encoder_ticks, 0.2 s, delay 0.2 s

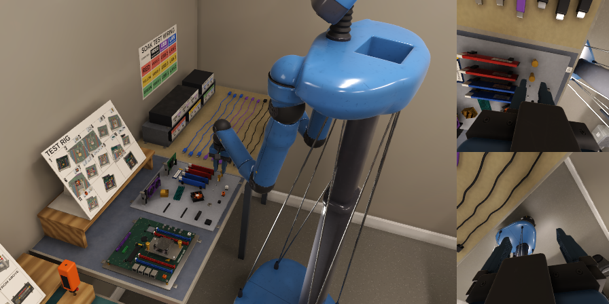R joints 35 0 114 0 -113 -18, 360 -411 95, 0 0 -100, -29 -96 0, 94. L joints -26 6 102 0 -108 -50, 426 46 71, 0 0 -100, -97 -24 0, 27. Torso joints 831. Base. Camera -344 1247 1178, 42 -70 -58, -83 -55 5
2447,2044,3342,2051,758,1843,94,1751,2112,3211,2048,821,1478,27,831,0,0,2048

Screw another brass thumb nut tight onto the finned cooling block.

2447,2044,3343,2051,758,1843,94,1752,2108,3161,2049,875,1477,27,831,0,0,2048
